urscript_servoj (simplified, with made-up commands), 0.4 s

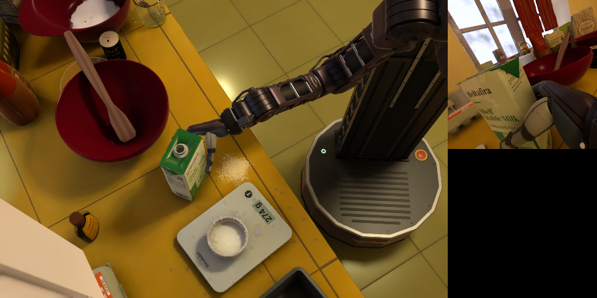R joints -12 11 60 115 4 -44 85, 288 -594 98, 85 -34 -41, -35 -93 6, 81, tips 14 -7 104, 17 88 105, 3 87 105, -11 86 103, -23 81 89. Torso joints 757. Camera 684 -440 1105, -39 -7 -92, -7 100 -5
servoj([-0.2117, 0.1866, 1.0454, 2.0014, 0.0692, -0.7750, 1.4839])
rq_move(0)
set_thumb([0.014, -0.007, 0.104])
set_index([0.017, 0.088, 0.105])
set_middle([0.003, 0.087, 0.105])
set_ring([-0.011, 0.086, 0.103])
set_little([-0.023, 0.081, 0.089])
set_torso([0.757])

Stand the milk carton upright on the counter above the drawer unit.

rq_move(6)
set_thumb([0.013, -0.006, 0.104])
set_index([0.017, 0.085, 0.105])
set_middle([0.004, 0.085, 0.106])
set_ring([-0.010, 0.086, 0.102])
set_little([-0.023, 0.084, 0.087])
